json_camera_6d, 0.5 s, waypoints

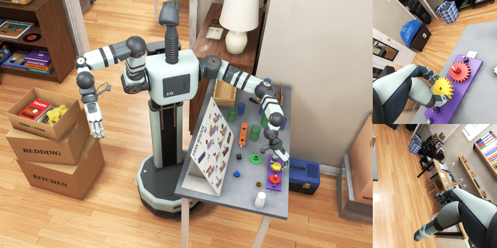R -359 15 1356, -1 71 71, 32 67 -67, 81, tips 13 -10 103, 18 89 104, 3 90 105, -11 90 102. L 462 209 1658, -12 68 72, -87 -42 25, 39, tips 13 -13 105, 21 -64 105, 4 -63 105, -9 -36 47. Base. Camera 1382, 1 -71 -71
{"right": {"position": [-0.359, 0.015, 1.356], "rotation": [0.948, -0.216, 0.233, 0.317, 0.674, -0.667], "gripper": 0.081, "thumb": [0.013, -0.010, 0.103], "index": [0.018, 0.089, 0.104], "middle": [0.003, 0.090, 0.105], "ring": [-0.011, 0.090, 0.102]}, "left": {"position": [0.462, 0.209, 1.658], "rotation": [-0.471, 0.603, -0.643, -0.874, -0.416, 0.250], "gripper": 0.039, "thumb": [0.013, -0.013, 0.105], "index": [0.021, -0.064, 0.105], "middle": [0.004, -0.063, 0.105], "ring": [-0.009, -0.036, 0.047]}, "base": [0.000, 0.000, 0.000]}

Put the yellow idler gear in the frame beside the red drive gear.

{"right": {"position": [-0.359, 0.016, 1.356], "rotation": [0.948, -0.217, 0.232, 0.317, 0.674, -0.667], "gripper": 0.081, "thumb": [0.013, -0.010, 0.103], "index": [0.018, 0.089, 0.104], "middle": [0.003, 0.090, 0.105], "ring": [-0.011, 0.090, 0.102]}, "left": {"position": [0.463, 0.215, 1.659], "rotation": [-0.495, 0.603, -0.626, -0.862, -0.428, 0.270], "gripper": 0.024, "thumb": [0.014, -0.030, 0.102], "index": [0.019, -0.056, 0.104], "middle": [0.005, -0.054, 0.103], "ring": [-0.009, -0.036, 0.047]}, "base": [0.000, 0.000, 0.000]}
